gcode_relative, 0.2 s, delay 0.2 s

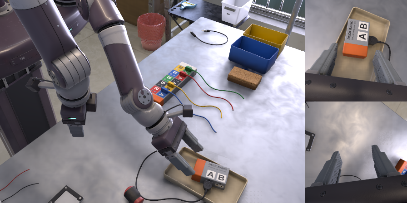R 373 -132 166, -25 18 -95, -52 80 29, 61. L 638 -9 61, 70 13 -71, 19 -98 1, 71. Camera 808 -472 723, -39 61 -69, 84 54 1

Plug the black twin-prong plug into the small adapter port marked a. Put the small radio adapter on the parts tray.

T1 G91 G1 X-0.3 Y0.1 Z0.1
T2 G91 G1 X-10.0 Y-2.0 Z18.1 A-0.1 B-0.1 C-0.1 S94.0
